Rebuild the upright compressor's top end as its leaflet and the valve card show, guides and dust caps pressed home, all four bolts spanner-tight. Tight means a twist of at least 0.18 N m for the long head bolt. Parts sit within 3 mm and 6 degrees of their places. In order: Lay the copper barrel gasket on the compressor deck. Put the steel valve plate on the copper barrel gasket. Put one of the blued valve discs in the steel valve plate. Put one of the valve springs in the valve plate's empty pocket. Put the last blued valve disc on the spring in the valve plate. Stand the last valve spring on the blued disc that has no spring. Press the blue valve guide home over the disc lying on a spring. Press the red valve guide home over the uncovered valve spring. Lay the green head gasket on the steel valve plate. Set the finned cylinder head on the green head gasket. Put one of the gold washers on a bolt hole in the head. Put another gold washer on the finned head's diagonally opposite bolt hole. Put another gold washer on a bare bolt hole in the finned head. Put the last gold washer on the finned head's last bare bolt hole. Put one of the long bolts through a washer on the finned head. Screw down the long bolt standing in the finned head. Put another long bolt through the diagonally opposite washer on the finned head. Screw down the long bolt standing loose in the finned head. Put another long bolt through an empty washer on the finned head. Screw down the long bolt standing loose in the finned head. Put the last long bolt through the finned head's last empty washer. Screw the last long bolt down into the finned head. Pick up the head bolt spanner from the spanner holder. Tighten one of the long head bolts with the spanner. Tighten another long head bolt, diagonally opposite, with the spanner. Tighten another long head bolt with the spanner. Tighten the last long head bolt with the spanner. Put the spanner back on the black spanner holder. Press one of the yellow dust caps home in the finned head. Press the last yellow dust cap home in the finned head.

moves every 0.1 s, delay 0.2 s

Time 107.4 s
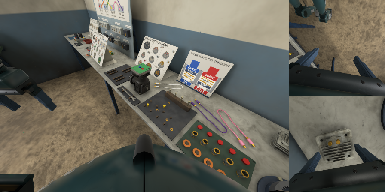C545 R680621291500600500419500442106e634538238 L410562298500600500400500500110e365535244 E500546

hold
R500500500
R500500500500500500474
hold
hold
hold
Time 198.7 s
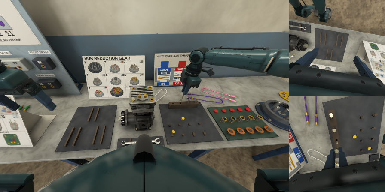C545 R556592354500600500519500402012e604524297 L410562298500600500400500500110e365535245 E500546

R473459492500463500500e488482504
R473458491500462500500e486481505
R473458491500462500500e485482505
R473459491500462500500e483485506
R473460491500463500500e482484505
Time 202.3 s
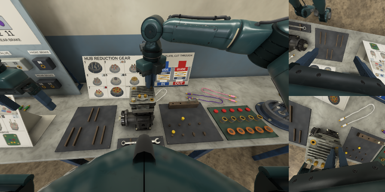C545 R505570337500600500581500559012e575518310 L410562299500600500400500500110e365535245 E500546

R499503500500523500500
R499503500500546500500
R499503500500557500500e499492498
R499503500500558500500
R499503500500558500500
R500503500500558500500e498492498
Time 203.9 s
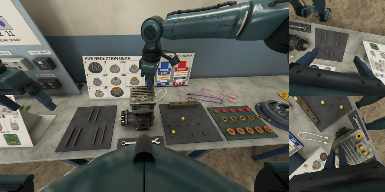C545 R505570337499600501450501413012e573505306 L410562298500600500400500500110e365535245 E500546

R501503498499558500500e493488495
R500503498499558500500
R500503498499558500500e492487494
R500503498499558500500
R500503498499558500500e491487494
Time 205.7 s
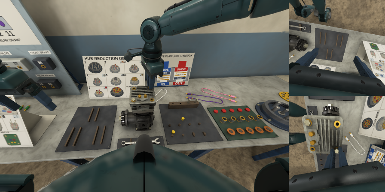C545 R505570337500600501468499595012e566492299 L410562298500600500400500500110e365535244 E500546

hold
hold
R499499500
R499496499
R499494499499492500500
R500496499499470500500
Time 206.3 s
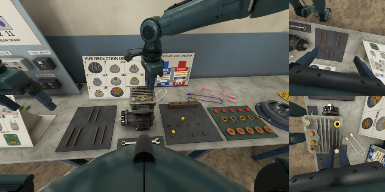C545 R505570337500600501468500595019e566492299 L410562298500600500400500500110e365535244 E500546

R500500500500451501481e509512507
R500501500500444501500
R500500500500443500500e507513507
R500500500500442500500
R500500500500442500500e506513506
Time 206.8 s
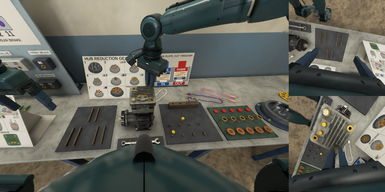C545 R505569336500600500421500561007e569496302 L410563298500600500400500500110e365535244 E500546

R500500500500443500500
R500500500500443500500e504512505
R500500500500442500500
R500500500500442500500e502511505
R500500500500443500500
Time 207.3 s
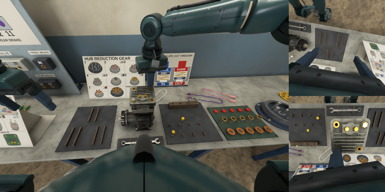C545 R505569336500600500412500452000e573504305 L410562298500600500400500500110e365535245 E500546

R500500500500443500500e503510504
R500501500500443500500
R500500500500442500500e502509503
R500500500500442500500
R500500500500443500500
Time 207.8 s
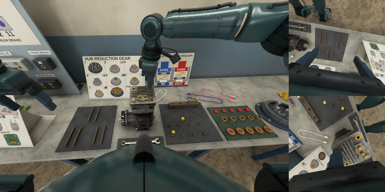C545 R505569336500600500497500400000e575510308 L410563298500600500400500500110e365535244 E500546

R500501500500443500500e500508503
R500501500500442500500
R500500500500442500500
R500500500500442500500e501508502
R500500500500443500500
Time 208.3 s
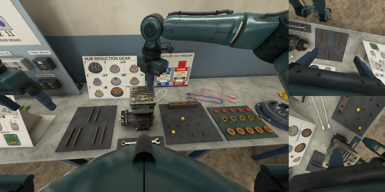C545 R505569336500600500585500448000e575516309 L410563298500600500400500500110e365535244 E500546

R499501500500451500500
R500505500500473500500
R500507500500500500500e501500500
R500507500500529500500e500496499
R500507500499549500500e501495498
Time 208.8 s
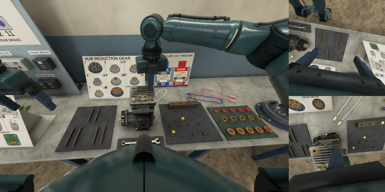C545 R505569336500600500598500521000e575518310 L410562298500600500400500500110e365535245 E500546

R500507500499557500500e500495498
R500507499499559500500e500494498
R501507499499559499500e500494498
R501507499499559499500e500494498
R501507499499559499500e498495499
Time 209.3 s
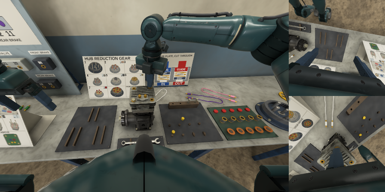C545 R505569337499600501578501437000e575514309 L410562298500600500400500500110e365535245 E500546

R501507499499559500500e498493498
R501507498499559500500e497492498
R501507498499559499500e497492498
R500507498499559499500e497493498
R500507498499559500500e497492497
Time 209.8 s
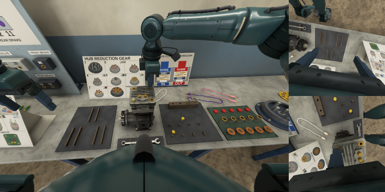C545 R505569337499600501495501400000e575510308 L410563298500600500400500500110e365535245 E500546

R500507498499558500500e497492497
R500507498499558500500e496491497
R500507498499559500500e494490497
R500507498499559500500e495489496
R499507498499559500500e494489496
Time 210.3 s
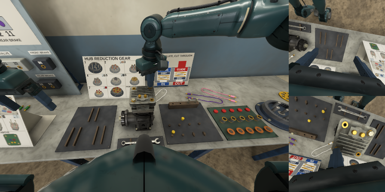C545 R505569337500600501407500464000e572503305 L410562299500600500400500500110e365535245 E500546

R499507498499559500500e494489495
R499507498499559500500e493489495
R499507498499559500500e492488494
R499507499499559500500e491488494
R499507499500558500500e490488494
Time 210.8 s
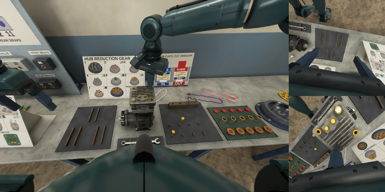C545 R505569337500600501416500554000e570498303 L410563298500600500400500500110e365535245 E500546

R499507499500559500500e489488493
R499507499499550500500e490490494
R499507499499529500500
hold
hold
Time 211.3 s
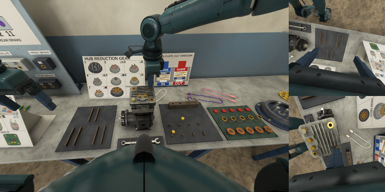C545 R505569337500600500506500600000e565490298 L410562299500600500400500500110e365535245 E500546

R499502500
R499498500499497500500
R499498500500477500500
R500498500500456500500
R501500499500445500500e510513508
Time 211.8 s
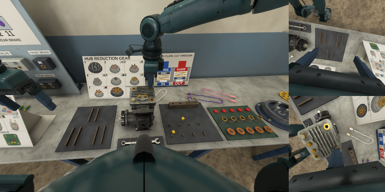C545 R505569336500600500507500600000e565490298 L410562298500600500400500500110e365535244 E500546

R501500500500443501500
R500500500500443501500e508512507
R500500500500443500500
R500500500500443500500
R500501500500442500500e505513506
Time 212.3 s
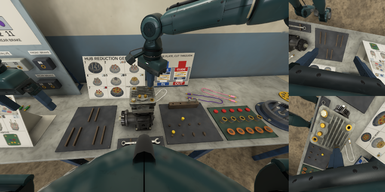C545 R505569336500600500424500566000e570497302 L410562298500600500400500500110e365535244 E500546

R500501501500442500500
R500500500500443500500
R500500500500443500500e503511504
R500500500500442500500
R499500500500442500500
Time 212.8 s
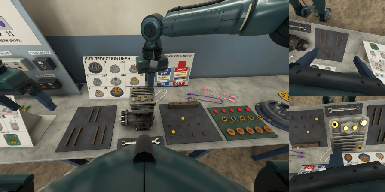C545 R505569336500600500405500468000e573505305 L410563298500600500400500500110e365535244 E500546

R500501500500443500500e502510504
R500500500500443500500
R500500500500442500500
R500500500500442500500e502509503
R500501500500443500500
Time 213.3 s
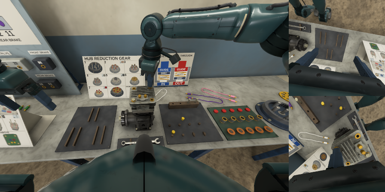C545 R505569336500600500481500402000e574510307 L410562298500600500400500500110e365535245 E500546

R500500499500443500500e501507502
R500500500500442500500
R500500500500442500500e501507502
R500501500500443500500
R500500500500443501500
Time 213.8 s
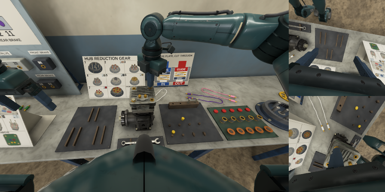C545 R505568336500600500575500434000e575515309 L410562298500600500400500500110e365535244 E500546

R500501500500446500500e500508502
R500504500500465500500
R499507500500490500500
R500506500500521500500
R500505500500545500500e500495499
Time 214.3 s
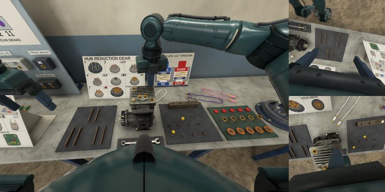C545 R505569336500600500598500520000e575519310 L410562298500600500400500500110e365535244 E500546

R500506500500556500500e500492498
R500506500500559500500e499493498
R500506500499559500500e499494498
R501506500499559500500e500494498
R501506499499559500500e499493498
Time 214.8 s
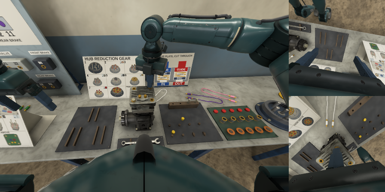C545 R505569337500600501582501442000e575515309 L410562298500600500400500500110e365535245 E500546

R501506499499559499500e498493498
R501506499499559499500e497494499
R501506499499559500500e498492498
R501506498499559500500e497492498
R501506498499559500500e496492498
